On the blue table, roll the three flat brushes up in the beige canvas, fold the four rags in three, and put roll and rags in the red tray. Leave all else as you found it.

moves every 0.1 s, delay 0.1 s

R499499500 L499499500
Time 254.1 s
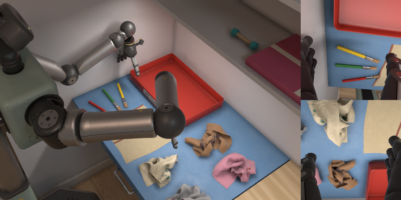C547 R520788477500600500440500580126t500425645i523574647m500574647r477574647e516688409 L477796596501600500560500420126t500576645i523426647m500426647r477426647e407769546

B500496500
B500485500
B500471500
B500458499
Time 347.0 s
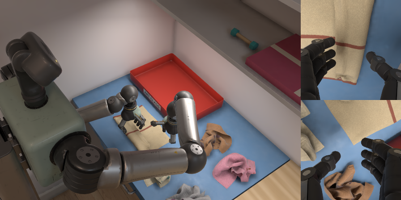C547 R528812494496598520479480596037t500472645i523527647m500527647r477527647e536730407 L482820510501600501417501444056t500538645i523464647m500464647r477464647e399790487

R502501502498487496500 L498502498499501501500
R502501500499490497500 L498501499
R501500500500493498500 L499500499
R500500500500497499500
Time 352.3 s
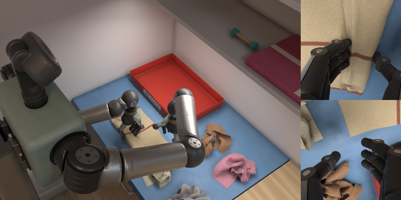C547 R529813494497598518463483591037t500472645i523527647m500527647r477527647e536728410 L482827510500600500416500445039t500550644i523494648m500493648r477493648e398790485

Lt500492501i500505498m500504498r500505498
Lt500487500i500506497m500505497r500505497
Lt500486500i500507497r500506497
Lt500487500
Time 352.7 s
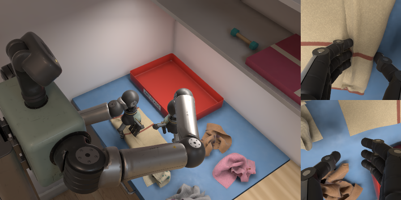C547 R529813494497598518463483591037t500472645i523527647m500527647r477527647e536728410 L482827510500600500416500445037t500550645i523496648m500495647r477495647e398790485

hold
Lt500492501i500503499m500502500r500502500
Lt500492500i500503499
Lt500491500r500502500
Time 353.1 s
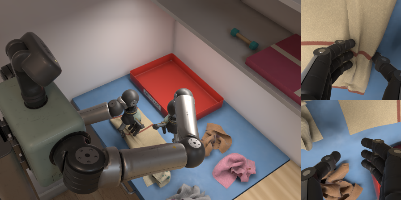C547 R529813494497598518463483591037t500472645i523527647m500527647r477527647e536728410 L482826510500600501416500445033t500548645i523498646m500497646r477498646e398790485

Lt500490500m500503499
hold
Li500500499m500500499r500499500
L498503499t500488500i500489501m500489501r500488502
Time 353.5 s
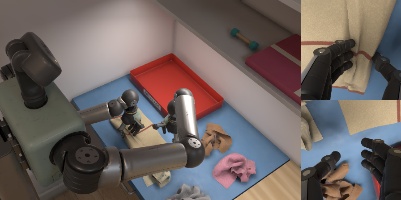C547 R529813494497598518463483591037t500472645i523527647m500527647r477527647e536728410 L482826510500600501416500445032t500547645i523498647m500497646r477498646e398790485

L497503499t500486500i500481500m500481501r500476501
L496502498t500487500i500478500m500478501r500479501
L496501498t500489500i500481500m500478500r500481500
L497498498t500492499i500484499r500487499
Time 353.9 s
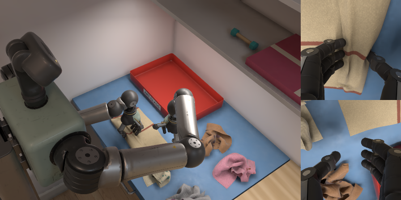C547 R529813494497598517463483591037t500472645i523527647m500527647r477527647e536728410 L481827509500600500416500445041t500536645i523479647m500478647r477478647e397790485

L497497498t500497500i500492500m500493500r500493500
L497497498m500499500
L497498498t500501500
L497498498
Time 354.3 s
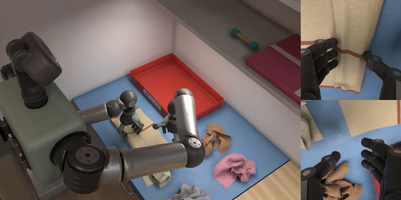C547 R529813494497598518463483591037t500472645i523527647m500527647r477527647e536728410 L480826508500600500416500445046t500532645i523468647m500468647r477469647e396790484

Li500501500
hold
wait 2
R497500501499499500500e499495506 L500492501500502499500
R496501502498498499500e498492511 L500485504501505498500
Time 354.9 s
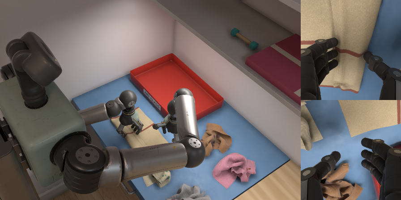C547 R529813494497598517463483591037t500472645i523527647m500527647r477527647e536727411 L480825508500600500416500445047t500533645i523469647m500469647r477469647e396790484

R495502504498496499500e497491514 L501481507503508497500
R494503505497496499500e495492515 L502481509503511496500
R494502504498497499500 L503487511502514497500
R495502503498498499500 L503494513501516500500
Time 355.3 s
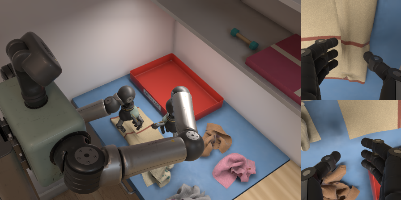C547 R527814496498599513458487590037t500472645i523527647m500527647r477527647e534724416 L481818512505600504410506458047t500533645i523469647m500469647r477469647e396790485

R496501502498498499500 L503497515501516501500
R497501503 L504498516500516501500
R497501502499498500500 L503498516500517501500
R496501501499498500500 L503498517501517501500
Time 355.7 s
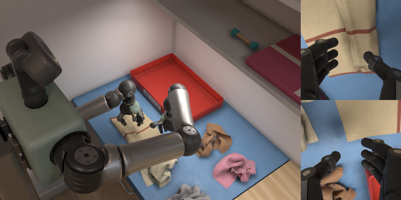C547 R526815498499599511456489589037t500472645i523527647m500527647r477527647e532724419 L483817519505600503402505481047t500533645i523469647m500469647r477469647e401790485

R496500502498499500500 L503498518501517501500
R497501502498499499500 L503498518500517500500
R497501502499498499500 L503499517500516500500
R497501502499498500500 L504499517501516501500
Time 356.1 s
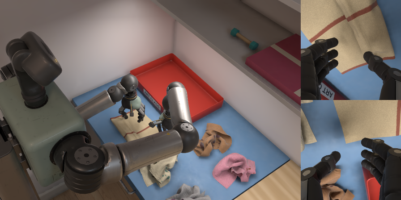C547 R525816499499600509454492588037t500472645i523527647m500527647r477527647e531724422 L484817527505600502400504507047t500533645i523469647m500469647r477469647e406789485

R497500502499499500500 L505499516501517501500
R496501502499499500500 L505499515501517501500
R496502502498498500500 L504499513501517501500
R496502502498498499500 L504500512500517501500
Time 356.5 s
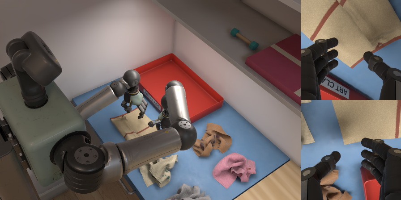C547 R524816500499600507452493587037t500472645i523527647m500527647r477527647e529724426 L486817534503600503405502532047t500533645i523469647m500469647r477469647e411787487

R496502502498498499500 L505501512499517501500
R497503501498498500500 L505502512499517501500
R496503502498498500500 L505503511500516501500
R496503502498498499500 L505503510500516501500
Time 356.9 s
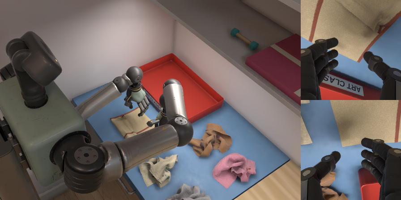C547 R523818501499600503449497586037t500472645i523527647m500527647r477527647e526724429 L488818540502600501417501555047t500533645i523469647m500469647r477469647e416785489

R495503502498498500500 L505504510499517501500
R495503502498498500500e492496512 L506504509499516501500
R496503502e494494510 L505503507500513501500
R498501501499499499500e495495507 L503502504500509501500
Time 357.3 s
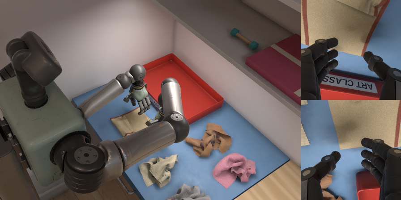C547 R521820502500600500446499584037t500472645i523527647m500527647r477527647e523723433 L491820544500600500432500574047t500533645i523469647m500469647r477469647e420783492

L501500502500505500500
R498499499
hold
hold
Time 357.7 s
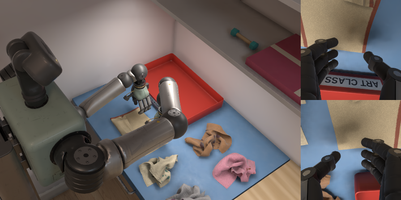C547 R520820503500600500446501584037t500472645i523527647m500527647r477527647e523723434 L491820545500600500438500578047t500533645i523469647m500469647r477469647e421783492

L499500499t500498500i500502500m500502500r500502500
R500501499 L499501499t500499500i500501500m500501500r500501500
R499503500501500501500 L500503500500501500500t500496500i500502500m500502500r500502500
R499504500 L500504500t500499500
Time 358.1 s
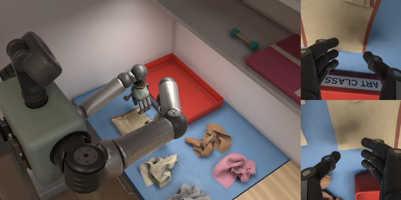C547 R520821503500600500446500584037t500472645i523527647m500527647r477527647e523723434 L491821545500600500438500578044t500531645i523470647m500470647r477470647e421783492

R499504499 L500504500500501500500t500499500i500501500r500501500
R499505499 L500504500500501500500t500496499i500502499m500503499r500502499
R499505499501500500500 L500505501500502499500t500498500i500501500m500502500r500501500
R499505499 L500505501m500501500
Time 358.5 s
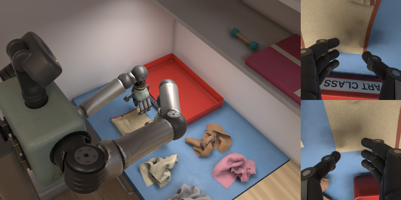C547 R520823503499600501446499584037t500472645i523527647m500527647r477527647e522725434 L492823546500600500440501580039t500529645i523472646m500472646r477471646e421783493

R499505499 L500504500499501500500t500496499i500502500m500502500r500502500
R498505500 L500504500499501500500t500500501i500499500m500501500r500499500
R498505500501500501500 L500504500500502499500t500501500i500501500r500501500
R499504499 L500505500
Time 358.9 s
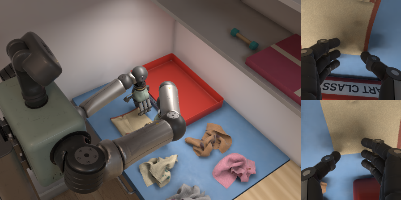C547 R520826504498600502446498584037t500472645i523527647m500527647r477527647e522726434 L492826546501600499441502581037t500528645i523472646m500473647r477472646e421783493

R500504499 L500504500500501500500t500501500
R499503499 L500503500500501500500
R499502499
R499500499501499500500
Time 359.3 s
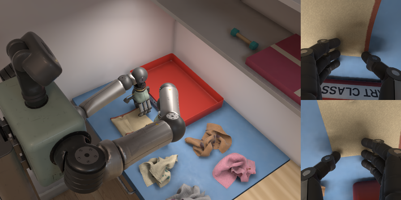C547 R520828504498600502446498584037t500472645i523527647m500527647r477527647e521727434 L492828547501600498442502582038t500529645i523473646m500473647r477473646e421783493

hold
hold
hold
R499501499 L499501499
R499502499 L499502499
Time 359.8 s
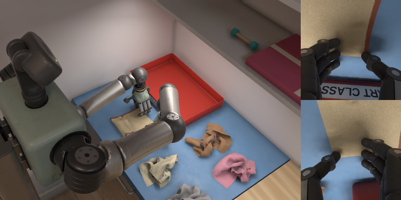C547 R520828504498600503445497584037t500472645i523527647m500527647r477527647e522727434 L492828547501600499442502582038t500529645i523473646m500473647r477473646e421783493

R499503499 L499503499
L500503499
L500504499
hold
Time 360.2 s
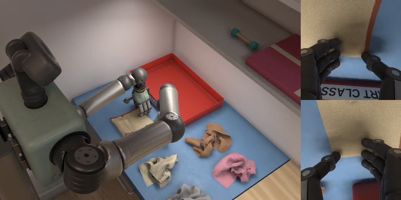C547 R520828504499600502445497584037t500472645i523527647m500527647r477527647e521727435 L492828547501600499442501582038t500529645i523473646m500473646r477473646e420783493

R499503499 L499503499
hold
hold
Rt500499501
hold
Rt500498501
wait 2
Rt500503501i500496500m500496500r500496500 Lt500497500i500503500m500503500r500503500
R498503500t500504500i500494500m500495500r500494500 L500503498t500496500i500504500m500504500r500504500
R498503501t500505500m500495500 L501503497i500504500m500504500r500504500
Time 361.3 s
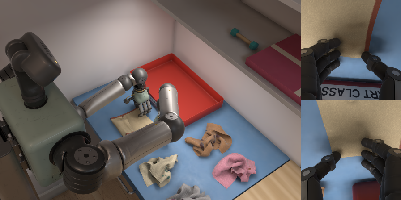C547 R520828504499600502445498584034t500473645i523525647m500525647r477525647e521727435 L492828547501600499442501582037t500528645i523474646m500474646r477474646e420783493

R497502502t500505500i500494500m500495500r500494500 Lt500496500i500504500m500504500r500504500
Ri500494500m500495500r500494500 L500503497t500496500i500504500m500504500r500504500
R497502501t500504500i500494500m500495500r500494500 L500503496t500496500i500504500m500504500r500504500
R498502501t500504501i500494500m500495500r500494500 L500502496t500496500i500504500m500504500r500504500
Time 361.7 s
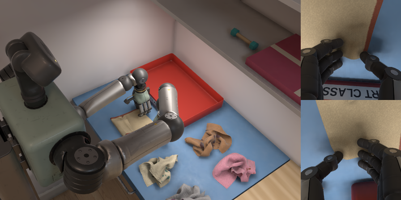C547 R519828504499600502445498584024t500478645i523518647m500519647r477518647e520728435 L493828546501600499442501582028t500525645i523479646m500479646r477479646e421783493

R497502502t500504501i500494500m500495500r500494500 L500503496t500496500i500504500m500504500r500504500
Rt500504501i500494500m500495500r500494500 L500503497t500496500i500504500m500504500r500504500
R497503501t500505500i500494500m500495500r500494500 L500503497i500504500m500504500r500504500
R497503501t500505500i500494500m500495500r500494500 L500503497t500497500i500504500m500504500r500504500
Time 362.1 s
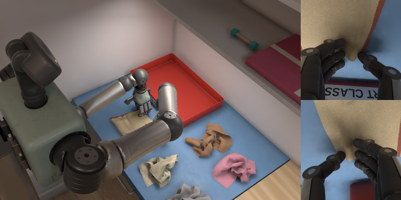C547 R519828505499600502445497584013t500482645i523511647m500513647r477511647e520728436 L493828545501600499442501582020t500521644i523484646m500484646r477483646e421783493

R497503501t500505500i500494499m500495500r500494499 L501503497t500497501i500504501m500504501r500504501
R498503501i500494500m500494500r500494500 L500503497t500497501i500504501r500504501
R498502501t500504501i500494500m500494500r500494500 L500503497t500497500i500505500m500504500r500505500
R498503501t500503501i500495500m500494500r500495500 L500504497t500496500i500506500m500505500r500506500
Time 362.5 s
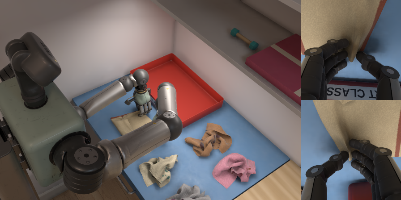C547 R518828506498600503445497584002t500488644i523505647m500508647r477504647e519728437 L494828544501600499442502582012t500518645i523488647m500488647r477488647e421783493

R498503500t500504501m500494500 L500503497t500496500i500506499m500505500r500506499
R498503500t500501500i500498499m500497499 L500503497i500506500m500505500r500505500
R498503501t500505498i500497499m500495498r500497499 L500503497t500496501i500505500m500505500r500505500
Rt500509496i500495498m500493497r500496498 Li500505500m500505500r500505500
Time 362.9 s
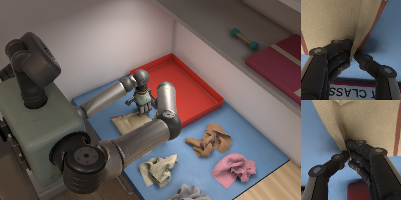C547 R518828507498600503445497584000t500489645i523501647m500506648r477500647e518728437 L494828544501600499442502582003t500513644i523495647m500493646r477494647e421783492

R498503500r500496498 Lt500496500i500505500m500505500r500505500
L499504499t500495500m500505500
Lt500497499i500501499m500503499r500501499
Lt500493497i500503498m500505498r500503498
